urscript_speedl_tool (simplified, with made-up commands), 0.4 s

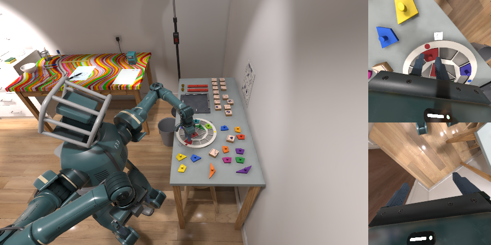R -197 684 250, 0 100 0, 53 0 85, 110. L -17 905 791, 0 100 0, -43 0 90, 28. Base. Camera 967, -3 70 71, 100 4 0

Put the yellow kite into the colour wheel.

right: speedl(in_tool([0.000, 0.000, 0.000, 0.00, 0.00, 0.00]), a=5)
right: rq_move(0)
left: speedl(in_tool([0.126, -0.113, -0.007, -0.01, 0.25, 0.21]), a=5)
left: rq_move(189)
set_base([0.000, 0.000, 0.000])
